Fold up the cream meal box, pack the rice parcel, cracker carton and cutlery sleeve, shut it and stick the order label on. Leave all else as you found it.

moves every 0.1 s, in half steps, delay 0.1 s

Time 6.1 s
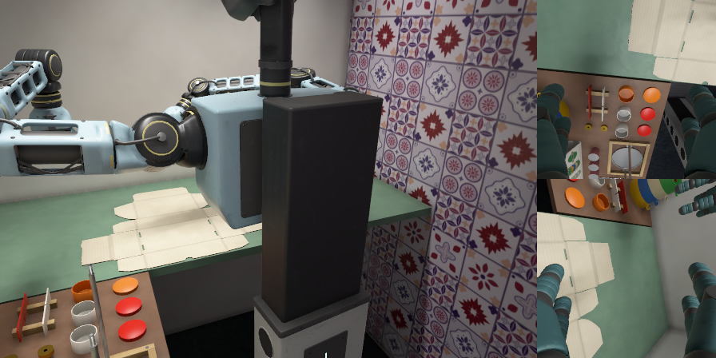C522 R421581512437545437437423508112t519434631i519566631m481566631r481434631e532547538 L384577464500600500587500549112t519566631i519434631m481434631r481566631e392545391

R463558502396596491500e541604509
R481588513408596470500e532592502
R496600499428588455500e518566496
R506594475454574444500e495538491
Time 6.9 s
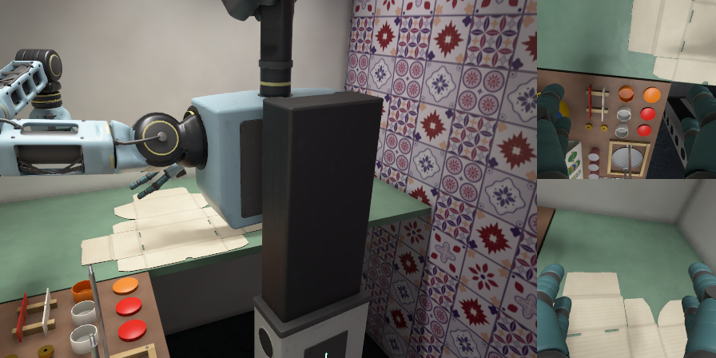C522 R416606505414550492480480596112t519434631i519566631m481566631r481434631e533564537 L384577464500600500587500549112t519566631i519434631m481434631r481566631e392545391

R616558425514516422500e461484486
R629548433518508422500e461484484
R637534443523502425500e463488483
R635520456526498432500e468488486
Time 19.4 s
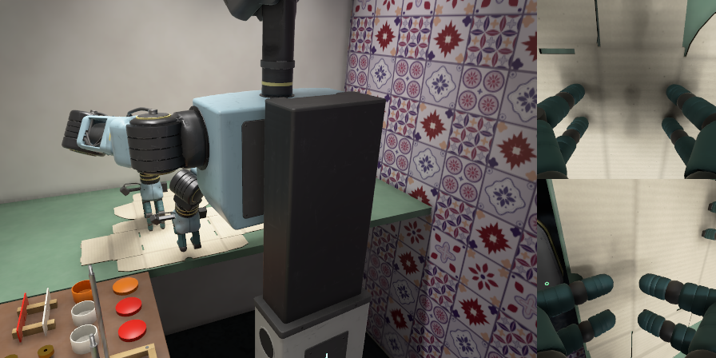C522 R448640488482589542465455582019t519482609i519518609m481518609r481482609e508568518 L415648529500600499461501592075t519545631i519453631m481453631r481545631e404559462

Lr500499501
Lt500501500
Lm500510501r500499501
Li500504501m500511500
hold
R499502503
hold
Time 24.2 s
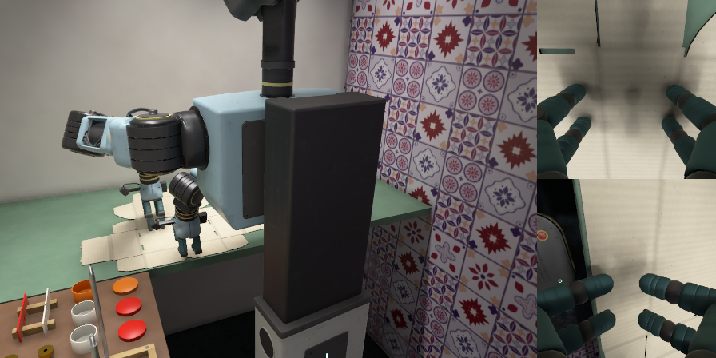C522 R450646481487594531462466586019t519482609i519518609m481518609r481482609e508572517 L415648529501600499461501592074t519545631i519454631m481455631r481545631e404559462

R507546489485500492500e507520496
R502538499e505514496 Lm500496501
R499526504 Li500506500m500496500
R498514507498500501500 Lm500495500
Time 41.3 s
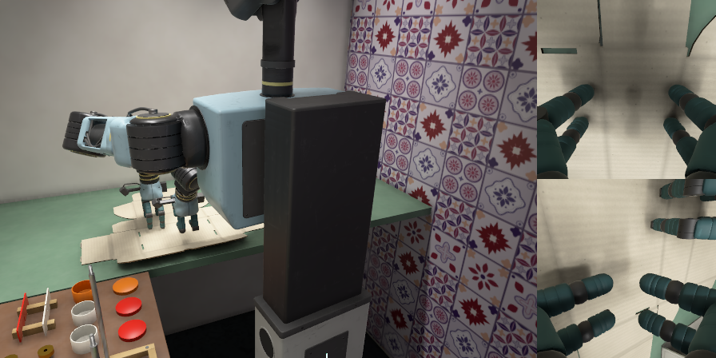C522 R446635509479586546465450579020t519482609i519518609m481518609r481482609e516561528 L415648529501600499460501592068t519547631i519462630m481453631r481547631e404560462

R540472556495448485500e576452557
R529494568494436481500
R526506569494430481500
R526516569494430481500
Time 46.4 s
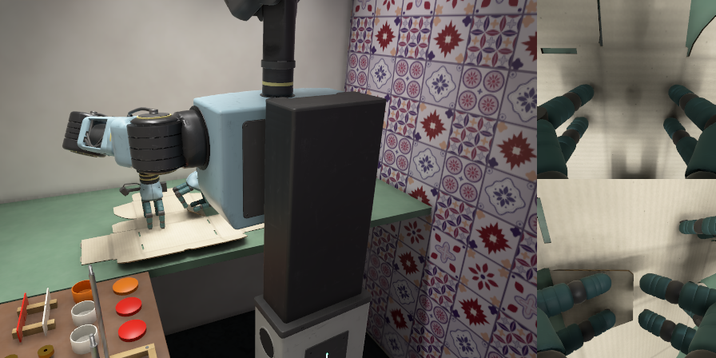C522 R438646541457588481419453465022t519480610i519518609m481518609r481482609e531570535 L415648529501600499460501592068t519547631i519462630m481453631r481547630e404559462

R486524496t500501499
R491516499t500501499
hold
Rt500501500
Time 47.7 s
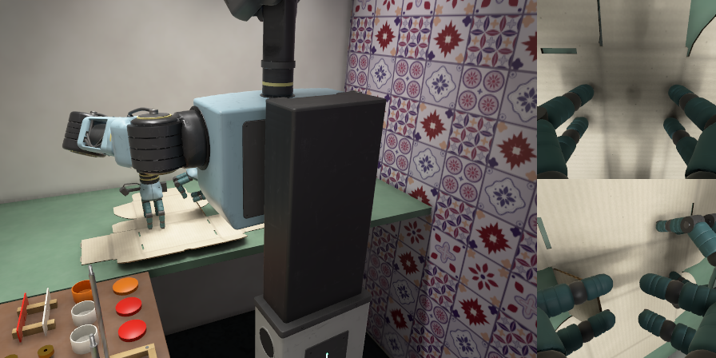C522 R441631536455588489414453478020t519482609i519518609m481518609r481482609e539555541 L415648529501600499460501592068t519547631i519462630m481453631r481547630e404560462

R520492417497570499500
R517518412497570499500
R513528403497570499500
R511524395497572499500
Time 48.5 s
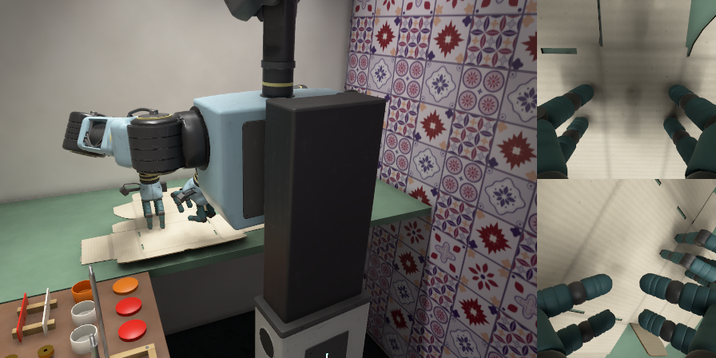C522 R448633502463589527429454553020t519482609i519518609m481518609r481482609e520557532 L415648529501600499460501592068t519547631i519462630m481453631r481547630e404560462

R513528394500572500500e417560416
R513528396500568500500e426556411
R510540425505550503500e452558426
R505552458510528503500e476564443
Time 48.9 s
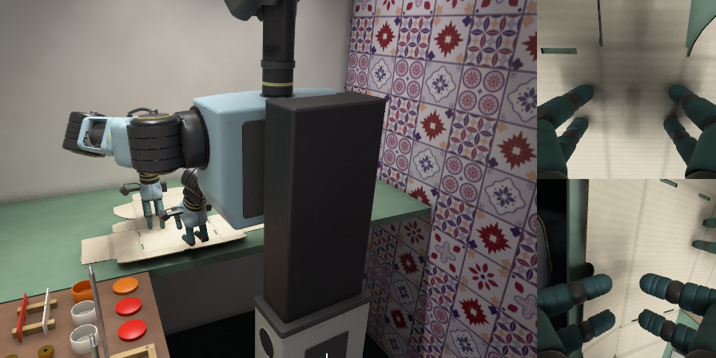C522 R451638483478589540458454578020t519482609i519518609m481518609r481482609e507568517 L415648529501600499460501592068t519547631i519462630m481453631r481547630e404560462

R503542484508510504500e494546468
R501522496e502526487
hold
hold
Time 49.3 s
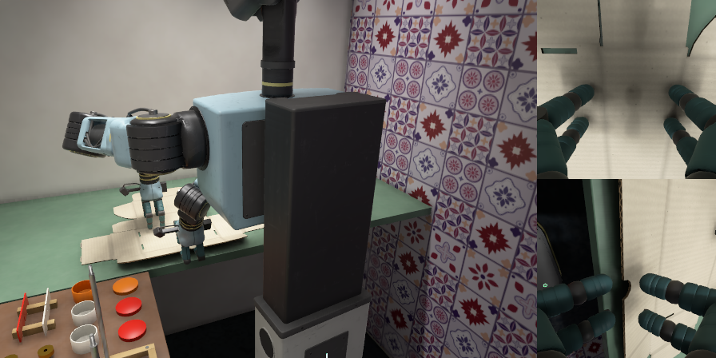C522 R451644480480586546465450579020t519482609i519518609m481518609r481482609e506574513 L415648529501600499460501592068t519547631i519462630m481453631r481547630e404559462

hold
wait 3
R501502502
hold
hold
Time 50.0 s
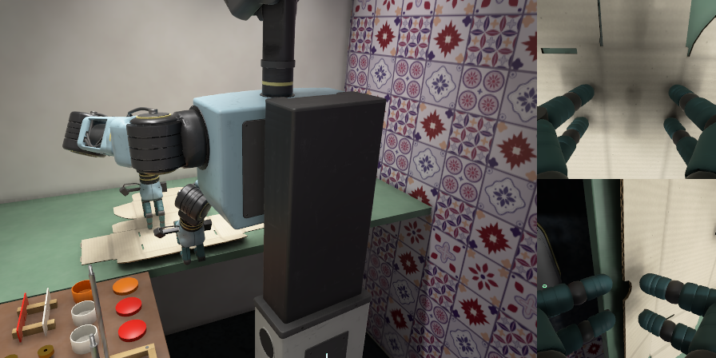C522 R451644480479587546465450579020t519482609i519518609m481518609r481482609e506574513 L415648529501600499460501592068t519547631i519462630m481453631r481547630e404559462

hold
R494516508502500499500e505518496
R490532514504500501500e510532492
R487534519
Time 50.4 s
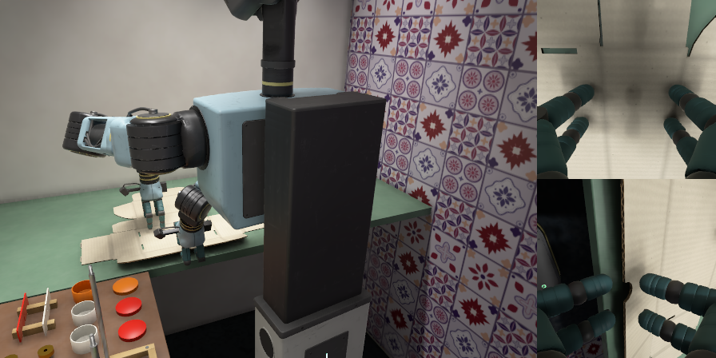C522 R451647481480586547465449579020t519482609i519518609m481518609r481482609e507577512 L415648529501600499460501592068t519547631i519462630m481453631r481547630e404560462

R488522521
R487508525
R487498530
R488484527498500501500
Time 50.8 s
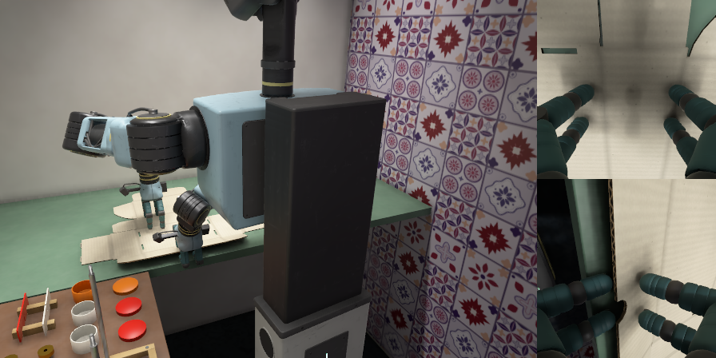C522 R449649485479586547465448578020t519482609i519518609m481518609r481482609e508578513 L415648529501600499460501592068t519547631i519462630m481453631r481547630e404560462

R489474523496500499500
R487464525
R486462532t500501500
R482464540
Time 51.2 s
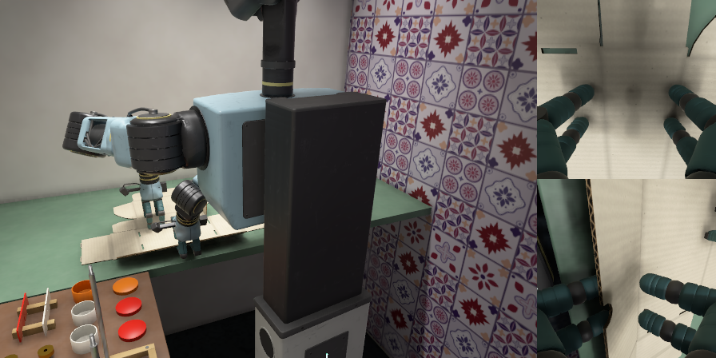C522 R447644489479587546465450579021t519481609i519518609m481518609r481481609e509575516 L415648529501600499460501592068t519547631i519462630m481453631r481547630e404560462

R478468548
R476476553r500502499
R475486557t500502500e506480517
R475498557
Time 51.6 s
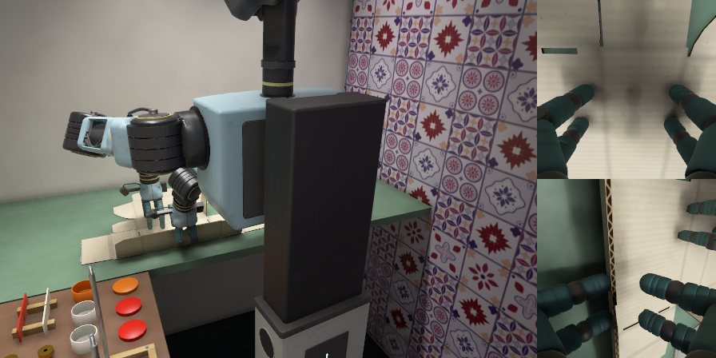C522 R443639498479587546465450579021t519481609i519518609m481518609r481481609e511572520 L415648529501600499460502592068t519547631i519463630m481453631r481547631e404560462

R476508555
R477518550r500502500
R480526547r500502500
R482530540t500502499
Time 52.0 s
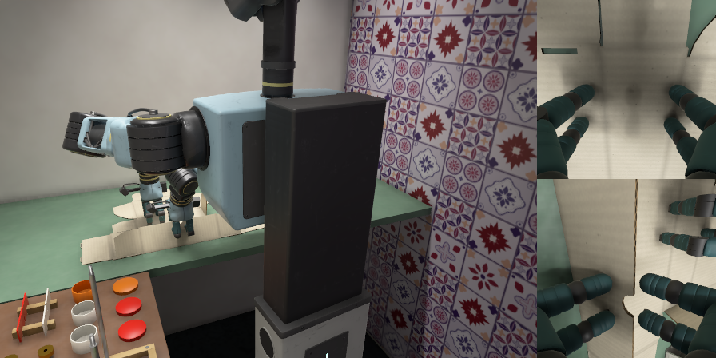C522 R439641507480587546465450579020t519482609i519518609m481518609r481483609e512572521 L415648529501600499460502592068t519547631i519463630m481453631r481547631e404560462

R488528534
R506496519
R530464513e521476531
R555440513t500501501e538462549
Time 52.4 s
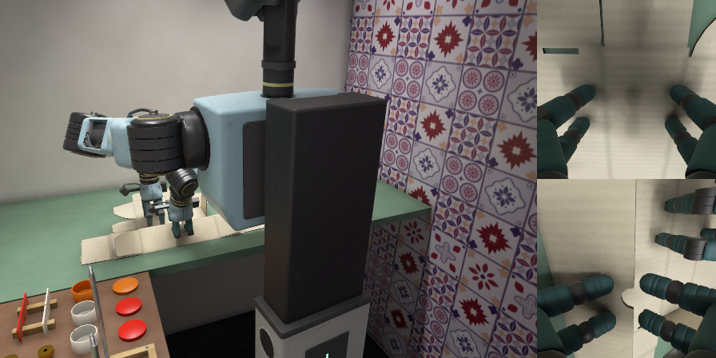C522 R440640509479586546465450579019t519483608i519518609m481518609r481483608e514571523 L415648529501600499460502592068t519548631i519463630m481454631r481548631e404560462

R569430510499498498500t500500501r500500501e548458554
R566440503497478491500t500499501e550460548
R554460492494456483500t500499500r500499501e545462540
R545478483492442477500t500499500r500499500
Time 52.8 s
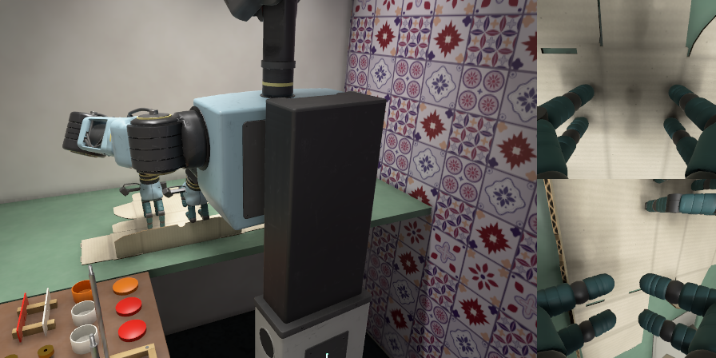C522 R452629509477588542454453575019t519483609i519518609m481518609r481483609e523563532 L415648529501600499460501592068t519547631i519462630m481453631r481547630e404560462

R543492477492438475500
R542500473491436473500
R543506471491434473500
R543508471491434473500
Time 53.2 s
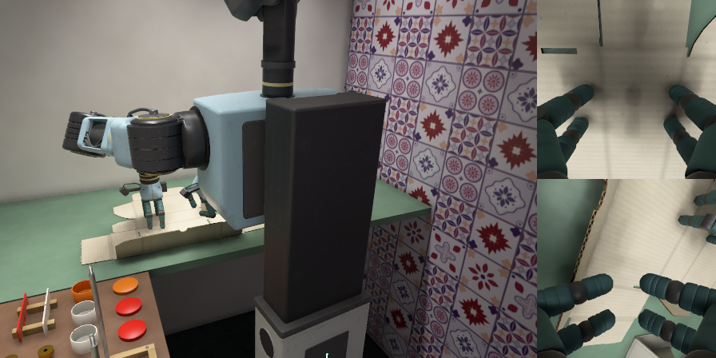C522 R460628504476593528422465551020t519482609i519518609m481518609r481482609e529559537 L415648529501600499460501592068t519547631i519462630m481453631r481547630e404560462

R543508471490434476500e523482511
R543508471490436476500e520482510
R543508471490436476500e518484509
R543508471491434473500e513490506
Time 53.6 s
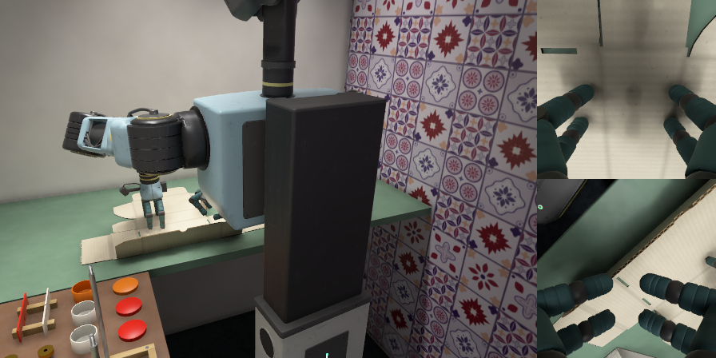C522 R468629499482597514404479517020t519482609i519518609m481518609r481482609e534556539 L415648529501600499460501592068t519547631i519462630m481453631r481547630e404560462

R542510469491434473500e508488506
R542510469489434474500
R538512470490438476500
R534526476491448480500
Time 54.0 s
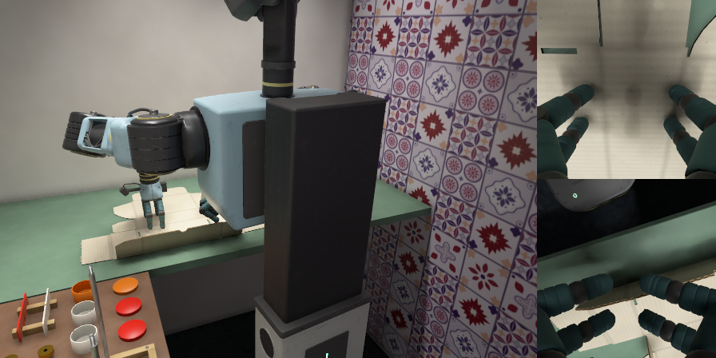C522 R476631493493600503403494477020t519482609i519518609m481518609r481482609e535555539 L415648529501600499460501592068t519547631i519462630m481453631r481547630e404560462

R525546481495460485500
R513570489497476491500
R505584496
R500564500
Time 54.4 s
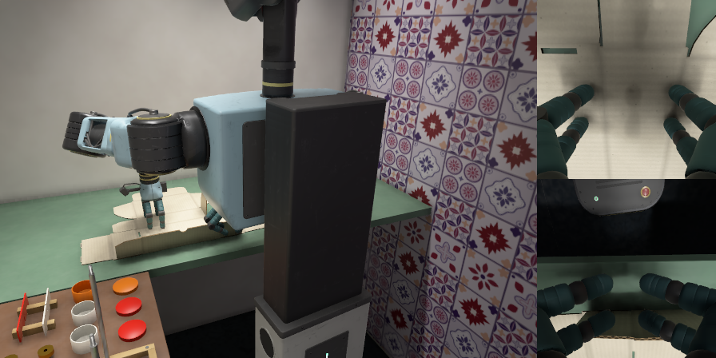C522 R479642490500600500408500460020t519482609i519518609m481518609r481482609e533560538 L415648529501600499460501592068t519547631i519462630m481453631r481547630e404560462

R500532500
hold
hold
hold
hold
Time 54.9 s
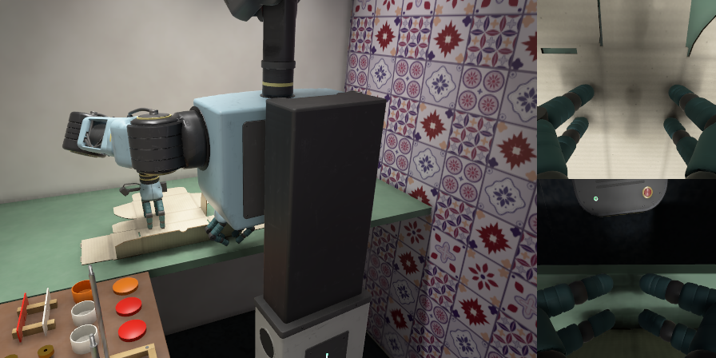C522 R480646490500600500408500460020t519482609i519518609m481518609r481482609e532563537 L415648529501600499460501592068t519547631i519462630m481453631r481547630e404560462

hold
R496500499
hold
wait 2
R492522515
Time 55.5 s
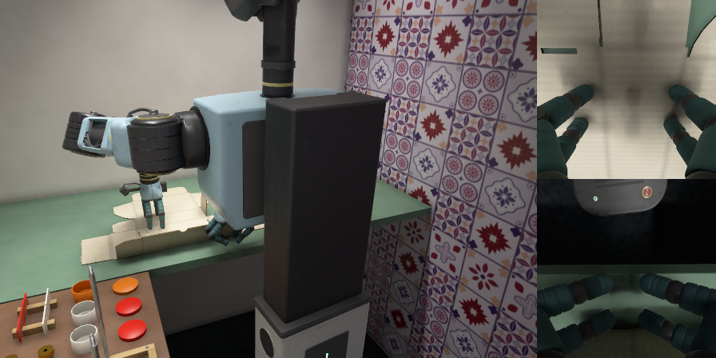C522 R479646490500600500408500460020t519482609i519518609m481518609r481482609e532563537 L415648529501600499460501592068t519547631i519462630m481453631r481547630e404560462

R486540528
R481538542
R478522548500498500500e503500501
R484508546500484500500
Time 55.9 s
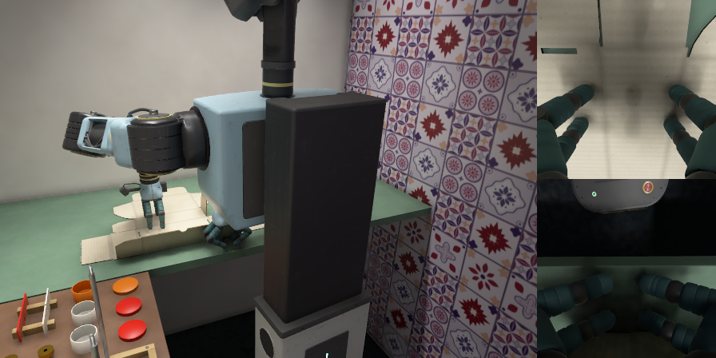C522 R477651496500600500409500459020t519482609i519518609m481518609r481482609e533565537 L415648529501600499460501592068t519547631i519462630m481453631r481547630e404560462

R489504537500468500500
R499502528500444500500
R506500523500426500500
R508500523500412500500
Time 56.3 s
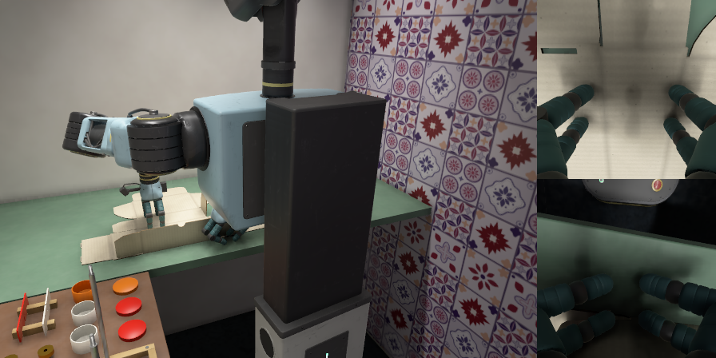C522 R476652502499600500430500429020t519482609i519518609m481518609r481482609e534562538 L415648529501600499460501592068t519547631i519462630m481453631r481547630e404560462

R508502523499406498500e504476505
R502502525499402498500e499478503
R498500526499400498500e499478503
R496500525500400500500e496480501
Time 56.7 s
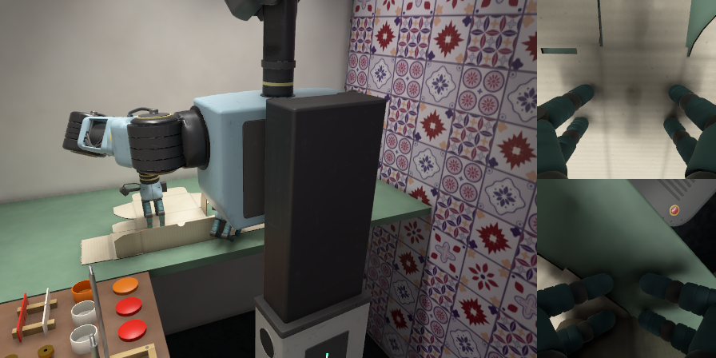C522 R477652506500600500476500403020t519482609i519518609m481518609r481482609e535558539 L415648529501600499460501592068t519547631i519462630m481453631r481547630e404560462

R491500524500402500500e496488499
R478502516502412499500e485494494
R466500505501426497500e471496489
R451500487501454497500
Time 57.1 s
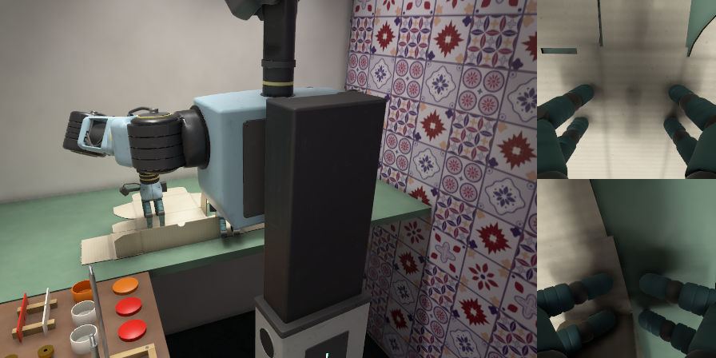C522 R474652509500600500532500405020t519482609i519518609m481518609r481482609e532557538 L415648529501600499460501592068t519547631i519462630m481453631r481547630e404559462

R440500472500478500500
R437500458
R442502454
R461502467
